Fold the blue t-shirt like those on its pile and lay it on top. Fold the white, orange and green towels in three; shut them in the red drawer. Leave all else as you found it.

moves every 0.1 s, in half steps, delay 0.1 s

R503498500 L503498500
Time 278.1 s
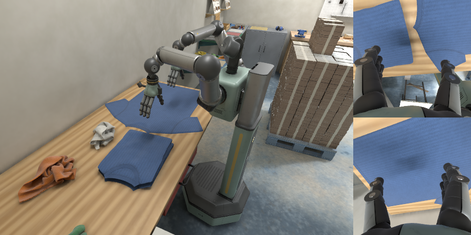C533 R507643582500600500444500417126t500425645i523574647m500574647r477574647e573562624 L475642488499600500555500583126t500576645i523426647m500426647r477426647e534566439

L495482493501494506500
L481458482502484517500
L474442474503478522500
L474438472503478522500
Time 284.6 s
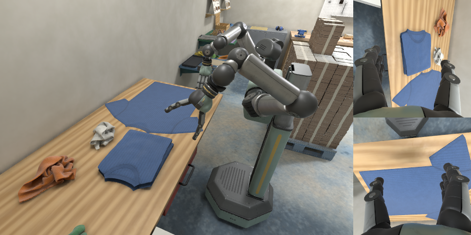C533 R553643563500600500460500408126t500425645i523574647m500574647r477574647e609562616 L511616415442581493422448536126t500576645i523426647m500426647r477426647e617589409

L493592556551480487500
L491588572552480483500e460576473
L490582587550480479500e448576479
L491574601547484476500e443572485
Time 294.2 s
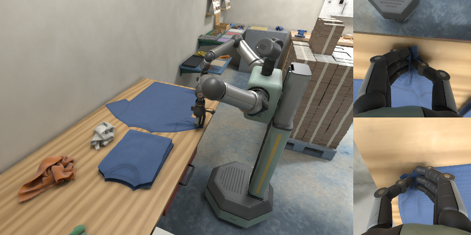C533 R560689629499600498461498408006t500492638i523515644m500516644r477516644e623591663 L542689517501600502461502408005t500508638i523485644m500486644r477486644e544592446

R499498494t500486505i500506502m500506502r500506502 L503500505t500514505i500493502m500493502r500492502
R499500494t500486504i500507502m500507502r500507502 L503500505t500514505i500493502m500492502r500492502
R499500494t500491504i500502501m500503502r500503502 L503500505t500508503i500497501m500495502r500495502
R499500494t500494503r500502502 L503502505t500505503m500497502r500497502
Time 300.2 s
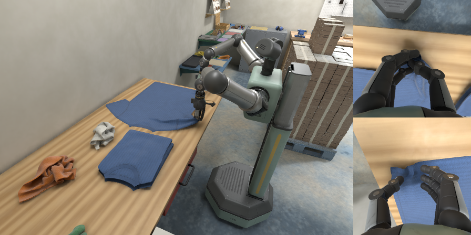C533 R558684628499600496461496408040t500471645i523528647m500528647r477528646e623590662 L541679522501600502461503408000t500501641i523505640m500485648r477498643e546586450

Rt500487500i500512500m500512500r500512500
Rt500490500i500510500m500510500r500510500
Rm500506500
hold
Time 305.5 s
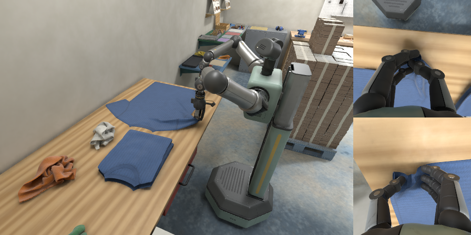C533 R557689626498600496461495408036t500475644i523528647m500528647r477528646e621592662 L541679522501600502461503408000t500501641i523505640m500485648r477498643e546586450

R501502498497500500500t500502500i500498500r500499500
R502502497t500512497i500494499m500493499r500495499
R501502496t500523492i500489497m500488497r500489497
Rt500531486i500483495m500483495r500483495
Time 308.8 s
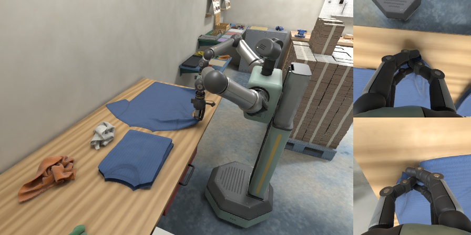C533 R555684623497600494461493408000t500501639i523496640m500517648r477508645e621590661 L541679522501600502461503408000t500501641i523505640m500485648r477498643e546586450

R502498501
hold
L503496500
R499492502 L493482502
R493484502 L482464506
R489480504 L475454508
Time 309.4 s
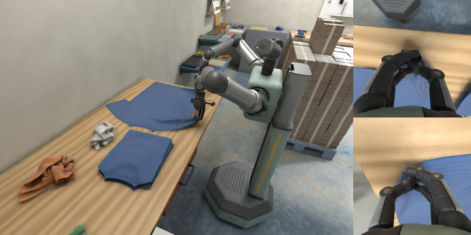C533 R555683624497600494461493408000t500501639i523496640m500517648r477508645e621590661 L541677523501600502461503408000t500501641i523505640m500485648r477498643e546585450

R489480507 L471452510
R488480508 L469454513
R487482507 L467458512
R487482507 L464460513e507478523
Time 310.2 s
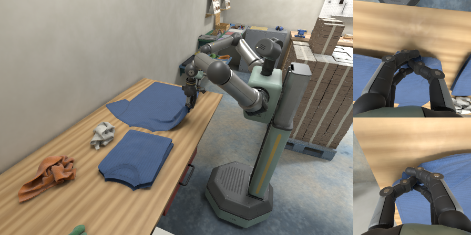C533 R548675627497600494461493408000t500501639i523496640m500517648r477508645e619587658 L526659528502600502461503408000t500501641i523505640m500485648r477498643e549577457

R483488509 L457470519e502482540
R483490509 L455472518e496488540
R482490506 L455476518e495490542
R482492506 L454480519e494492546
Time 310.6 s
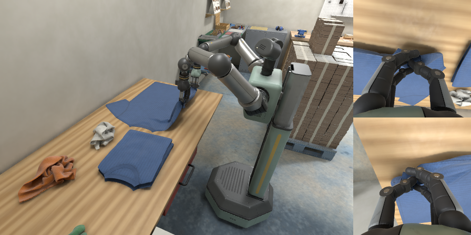C533 R544673629497600494461493408000t500501639i523496640m500517648r477508645e617586655 L515653532502600502461503408000t500501641i523506640m500485648r477499643e550572465

R483492509 L454482519
R483494509 L454484519
R481494508 L453484521
R488496506 L468490515
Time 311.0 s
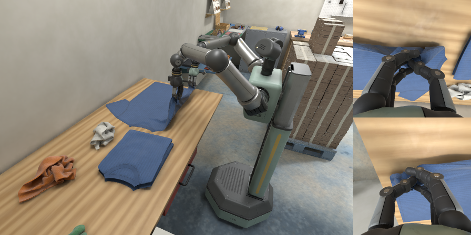C533 R539672631497600494461493408000t500501639i523496640m500517648r477508645e614585653 L505649537502600502461503408000t500501641i523506640m500485648r477499643e549570475

R496498502
hold
L502496497
hold
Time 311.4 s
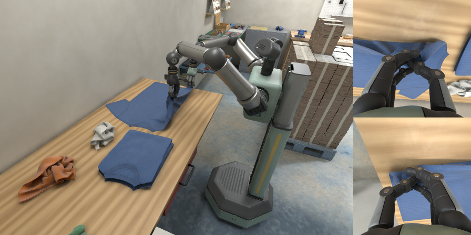C533 R537672632497600494461493408000t500501639i523496640m500517648r477507645e612586652 L500648539502600502461502408000t500501641i523506640m500485648r477499643e549570479

hold
L503500500
R504498498 L506498499 B501500500
R508498496 L508498496 B503500500
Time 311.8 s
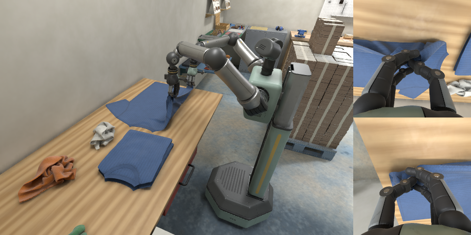C533 R537671632497600494461493408000t500501639i523496640m500517648r477507645e612586652 L500648539501600502461502408000t500501641i523506640m500485648r477499643e549570479

R511498496 L509498495 B504500500
R511500496 L511500496 B505500500
R512498494 L514498496 B506500500
R515498494 L516498492 B507500500
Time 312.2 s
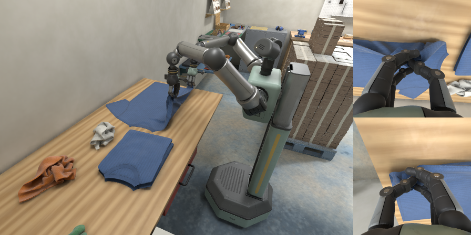C533 R538672632497600494461493408000t500501639i523496640m500517648r477507645e612586654 L500648539501600502461503408000t500501641i523506640m500485648r477499643e547570478

R518498494 L519500492 B508500500
R521498493e510496503 L519498492 B510501500
R522498492e512494504 L522498492 B511501500
R523500490498500499500 L523500490 B511500500
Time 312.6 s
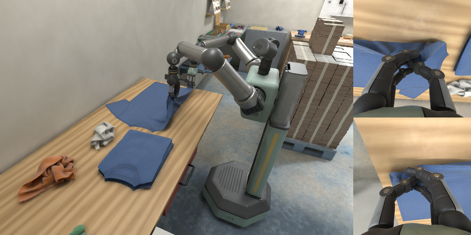C533 R538671632497600494461493408000t500501639i523496640m500517648r477507645e611585656 L500648539501600502461502408000t500501641i523506640m500485648r477499643e545570476

R526500490 L524498489 B512500500
R529498490 L529496490 B513500500
R527498488 L529498490 B514501500
R529498490 L528500487e508496483 B515501500
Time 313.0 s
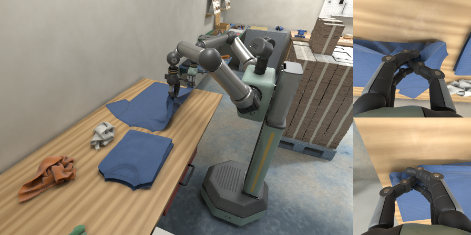C533 R538671632497600493461493408000t500501639i523496640m500517648r477507645e610585661 L500648539501600502461502408000t500501641i523506640m500485648r477499643e541570474

R530498488 L528500487 B516501500
R530498488 L530498488 B516500500
R530498488 L533498488 B516500500
R533498488 L534498486 B516500500
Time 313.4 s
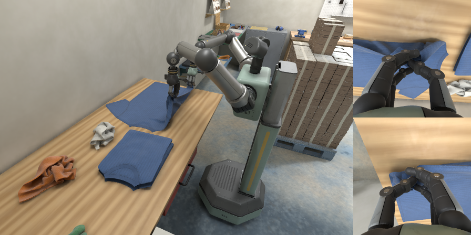C533 R538671632498600493461493408000t500501639i523496640m500517648r477507645e608585666 L500648539501600502461503408000t500501641i523506640m500485648r477499643e536570471

R534498486 L533498488 B516501500
R534498486 L533498488 B516501500
R533500488e517496504 L532498485 B517500501
R531500487 L531498487 B517500501
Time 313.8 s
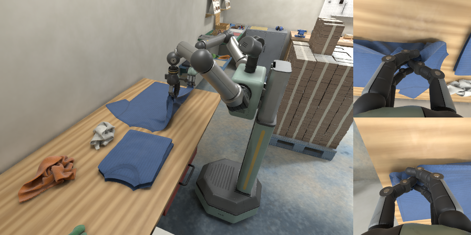C533 R538671632497600493461493408000t500501639i523496640m500517648r477507645e605586671 L500648539501600502461503408000t500501641i523506640m500485648r477499643e531570469

R533498488 L533498488 B516501500
R533498488 L533500488 B515501499
R532498485 L532498485e510498485 B516500500
R530498488 L530498488 B516500500
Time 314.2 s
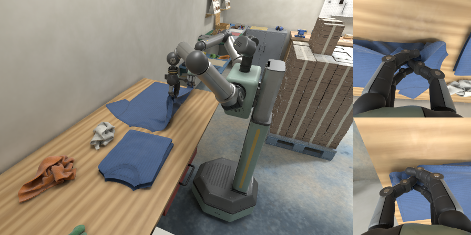C533 R538671632498600493461493408000t500501639i523496640m500517648r477507645e603585675 L501648539501600502461503408000t500501641i523506640m500485648r477499643e526571467

R529498490 L529500490 B515500500
R526500490 L526500490 B514501500
R527498488 L527498488 B514501501
R527498488 L527498488 B513500500
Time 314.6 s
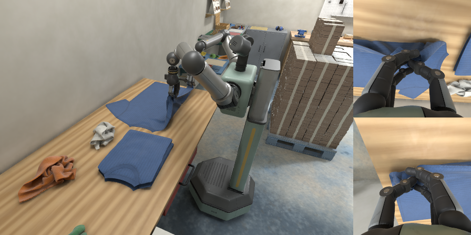C533 R538671632498600493461493408000t500501639i523496640m500517648r477507645e600586679 L500648539501600502461503408000t500501641i523506640m500485648r477499643e522571465

R523498490 L523498490 B511500500
R523498493 L523498493 B511500500
R521498493 L522498492 B510500500
R518500494 L516498492 B509500500
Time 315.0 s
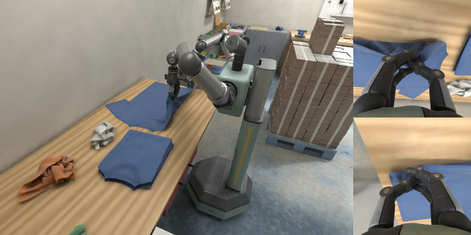C533 R538671632498600493461493408000t500501639i523496640m500517648r477507645e598586682 L501648539501600502461503408000t500501641i523506640m500485648r477499643e518572464

R516500492 L515498494 B508501500
R513498493 L515498494 B507501500
R512498494 L512500494 B505500500
R510498497502502501500 L509500495 B504500500
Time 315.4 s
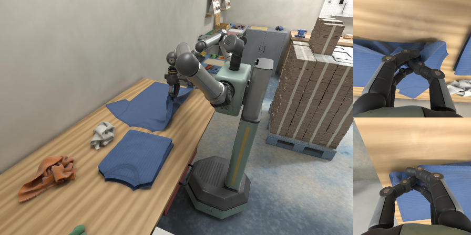C533 R538671632498600493461493408000t500501639i523496640m500517648r477507645e596586684 L500648539501600502461503408000t500501641i523506640m500485648r477499643e516573464

R508498499 L510498497 B503500500
R504500498500500500500
hold
R503498500
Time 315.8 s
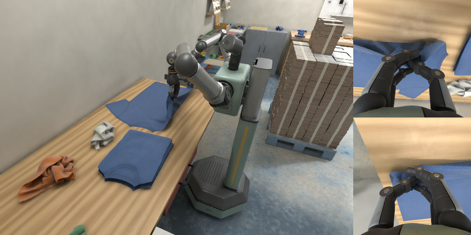C533 R538671632497600494460493408000t500501639i523496640m500517648r477507645e596587685 L500648539501600502461503408000t500501641i523506640m500485648r477499643e515573463

hold
hold
R501500498
hold
hold
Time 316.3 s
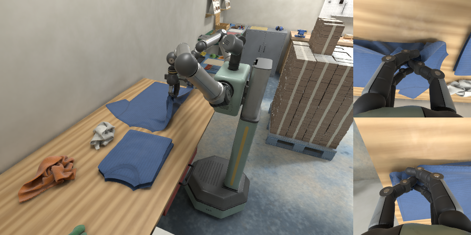C533 R538671632497600493460493408000t500501639i523496640m500517648r477507645e596587685 L500648539501600502461503408000t500501641i523506640m500485648r477499643e515573463

hold
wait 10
R492500504496500492500 L481502508498500496500
R481502508492500484500e470490486 L459504516496500492500
R474504510492500481500e465480477 L448510520495500491500e485486547
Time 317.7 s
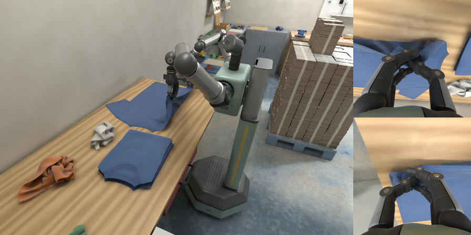C533 R537672632502600491460493409000t500501639i523496640m500517648r477507645e594587684 L498648540504600502461503408000t500501641i523506640m500485648r477499643e514573465

R475504508492500481500e460484476 L449512518496500492500e493480551
R479502507492500481500 L453510517496500492500e488486550
R481502508492500481500 L456512516496500492500e479496552
R478506508492500481500 L455518518497500490500e473502556
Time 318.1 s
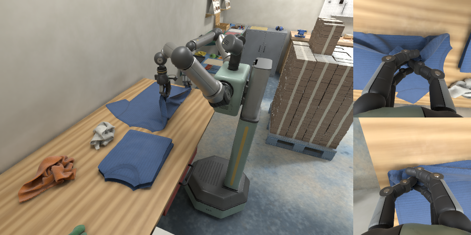C533 R531673634517598485459493409000t500501639i523496640m500517648r477507645e586584680 L486651544511599498461502408000t500501641i523506640m500485648r477499643e511569476

R478508508491500480500 L453520517496500489500
R481508508492500478500 L455522518495500491500
R482508506491500480500e445496463 L458522518496500492500
R485510506492500481500e448492459 L462524516496500492500
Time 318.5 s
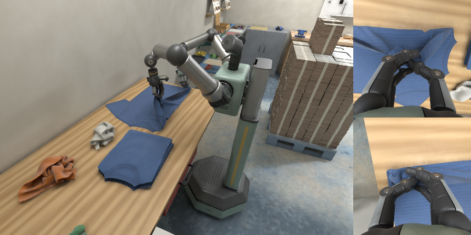C533 R527675636532592479458494409000t500501639i523496640m500517648r477507645e575584675 L476656548519598495462502408000t500501641i523506640m500485648r477499643e505570488

R485510506494500485500e450496460 L462528516498500493500
R485512506496500486500e452504464 L463532514498500493500
R487512507496500486500e453510465 L466534514497500495500
R488514506494500488500e453510463 L468538515497500495500
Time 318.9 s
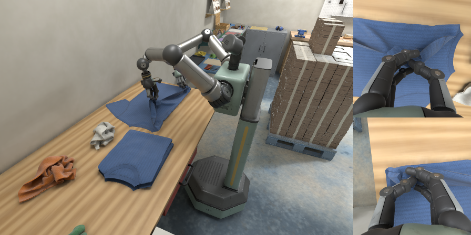C533 R523677638543586474458495410000t500501639i523496640m500517648r477507645e565583667 L467663551525596492462503408000t500501641i523506640m500485648r477499643e500574500

R489514504494502488500e456508459 L470540515498500496500
R491514505496502486500 L473542512499500494500
R491514505494500488500 L474542510498500493500
R492516504494500488500e449532462 L474544510497500495500
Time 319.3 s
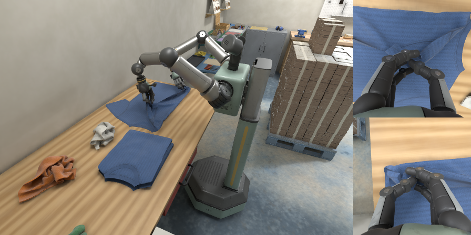C533 R520680639551580471456495410000t500501639i523496640m500517648r477507645e555585659 L460672555530595491462503408000t500501641i523506640m500485648r477499643e495580511

R495516503496500489500e449542467 L480542509498500496500
R497508500e466530478 L489524507
hold
R505498497
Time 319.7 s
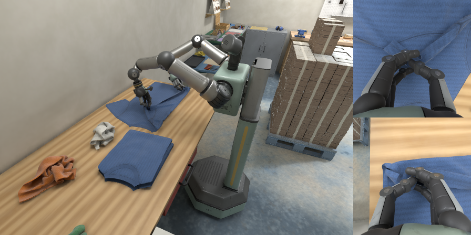C533 R518683640556576468456495410000t500501639i523496640m500517648r477507645e547592653 L455679557533594489462503408000t500501641i523506640m500484648r477499643e492587519

hold
hold
hold
L501500498
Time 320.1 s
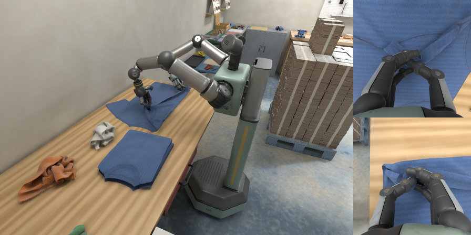C533 R519683640556577469456495410000t500501639i523496640m500517648r477507645e547592653 L456679556533594489462503408000t500501641i523506640m500484648r477499643e492587519

R504500498
hold
hold
R503500500
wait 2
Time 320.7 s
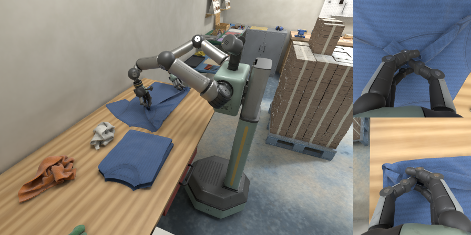C533 R519683640556577469456495410000t500501639i523496640m500517648r477507645e547592653 L456679556533594489462503408000t500501641i523506640m500484648r477499643e492587519

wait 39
R508496496 L509492495
R514492496 L516486490
R517490495e507488501 L520482488
R519492495e507486501 L521484486
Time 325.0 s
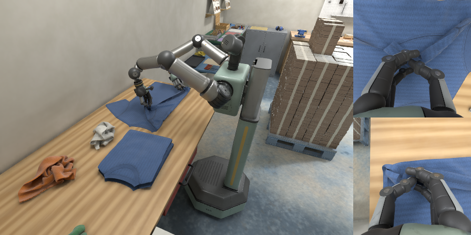C533 R520682639556577469456495410000t500501639i523496640m500517648r477507645e548591655 L457678555533594489462503408000t500501641i523506640m500484648r477499643e493586517

R519494495e507490503 L521490486
R517496495e509492505 L521494486
R517500495e508494506 L522498485498500499500
R518502494e507498508 L520502485
